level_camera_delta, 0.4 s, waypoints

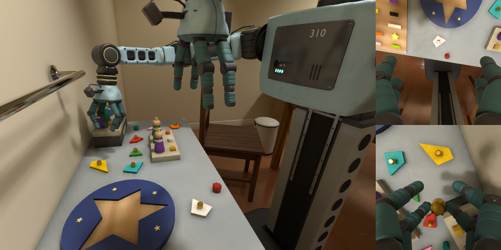R -262 249 571, -5 98 -17, -97 -1 23, 39, tips 19 -28 131, 19 27 131, -19 19 133, -19 -19 133. L 22 72 327, 0 100 0, -39 0 92, 112, tips 19 66 131, 19 -66 131, -19 -66 131, -19 66 131. Base. Camera 368, 1 39 92, 100 -2 0

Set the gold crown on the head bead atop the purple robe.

R598459492499563499499t500501500i500500500m500495499r500504499 L500500500500500500500 B500500500
